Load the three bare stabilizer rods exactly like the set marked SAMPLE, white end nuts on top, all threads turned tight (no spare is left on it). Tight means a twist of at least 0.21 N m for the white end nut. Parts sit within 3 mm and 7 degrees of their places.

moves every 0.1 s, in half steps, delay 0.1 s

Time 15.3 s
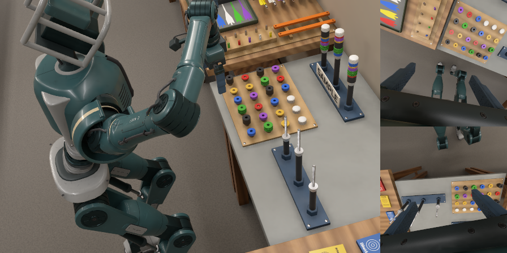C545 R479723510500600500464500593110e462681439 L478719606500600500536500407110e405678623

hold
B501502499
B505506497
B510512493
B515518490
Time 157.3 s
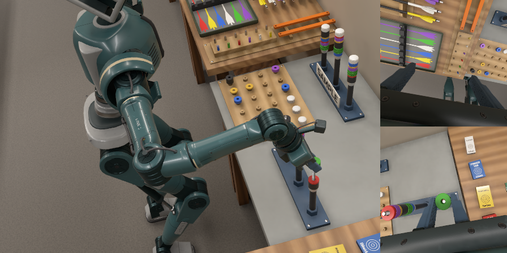C545 R539758454548587510521500402029e440725441 L504719670501600500521500402110e431682681

R502574500
R500552500
R498530500
R500514500500500500514
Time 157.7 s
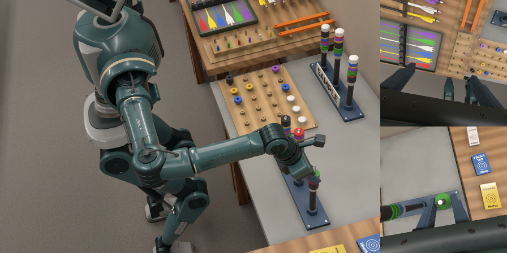C545 R539772454547588510521500402030e439726441 L504719670500600500521500402110e431682681

hold
hold
hold
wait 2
R487496498
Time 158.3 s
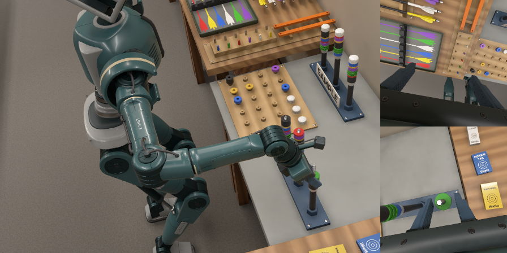C545 R539773454547588510521500402044e439726441 L504719670500600500521500402110e431682681

R471494497
R452492503
R439494520e445502490 Le500498500
R443504554
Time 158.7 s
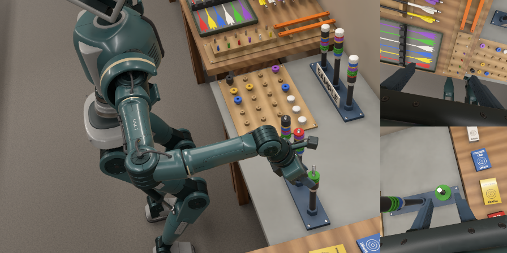C545 R533771454547588510521500402044e433725439 L504719670500600500521500402110e431682681

R458514587
R466522608
R469524616
R470524620
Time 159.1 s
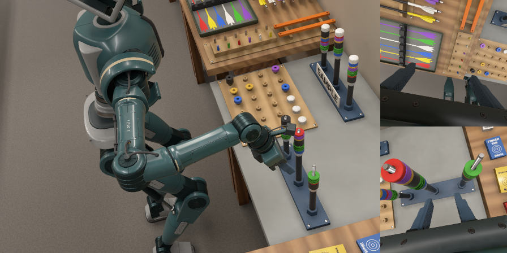C545 R523774471547588510521499402044e427726439 L504719670500600500521500402110e431682681

R472524621
R480524622502500502500
R487524623
R493524622
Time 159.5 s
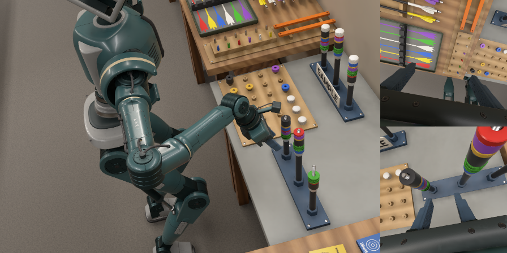C545 R518779497547588510521500402044e437726440 L504719670500600500521500402110e431682681

R499522622e613512546
R507522623e620510565
R515520623
R517522621
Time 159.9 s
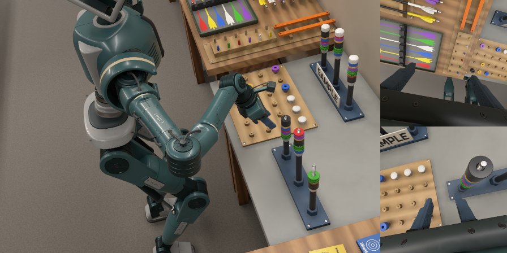C545 R518784524547588510521500402044e461729450 L504719670500600501521500402110e431682681

R517522623502500502500
R517522623
R519522623e574518610
R519520623e563514616
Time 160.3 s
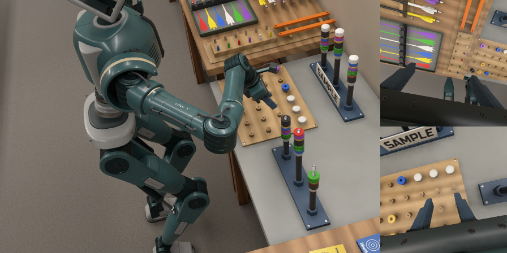C545 R522789551546588510521500402044e483734471 L504719670500600501521500402110e431682681

R519520623e551514617
R519522623
R519522621
R519522621
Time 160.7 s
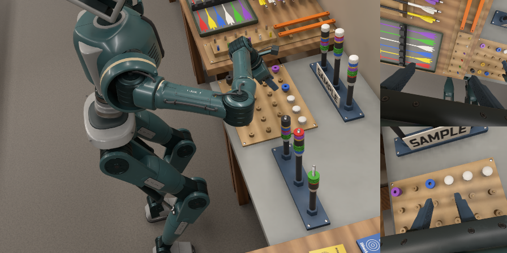C545 R526793577547588510521500402044e494738498 L504719670500600500521500402110e431682681

R519520621
R517518611
R516518595
R513514567
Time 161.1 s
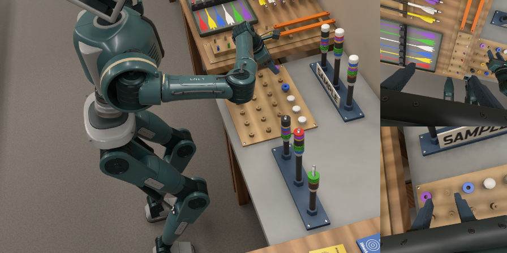C545 R530798603547588510521499402044e496741523 L504719670500600500521500402110e431682681

R508508541
R505502517
hold
R502500500500500502500
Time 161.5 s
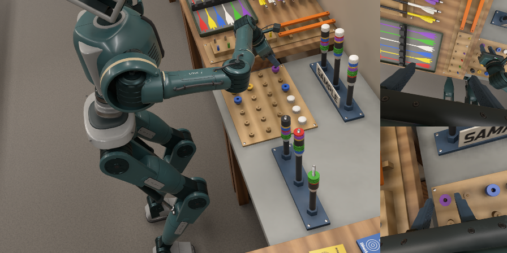C545 R531800613547588510521500402044e493743534 L504719670500600500521500402110e431682681

hold
hold
R500510500
R500524498
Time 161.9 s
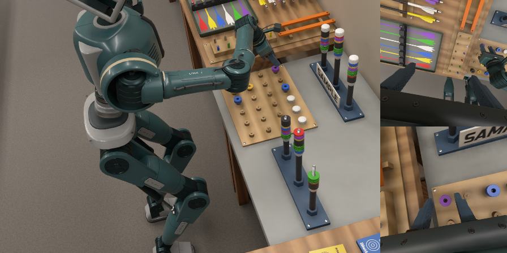C545 R532800614546588510521500402044e493743534 L504719670500600500521500402110e431682681

R500538500
R500544500
R500534500
R500522498
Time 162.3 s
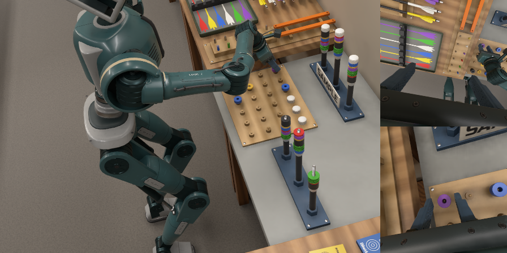C545 R532806614546588510521500402044e492746535 L504719670500600500521500402110e431682681

hold
R500502500
hold
R500500500500500500473
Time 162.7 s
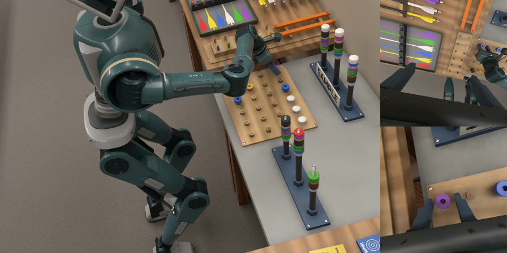C545 R532810613546588510521500402044e492748535 L504719670500600500521500402110e431682681

hold
hold
hold
hold
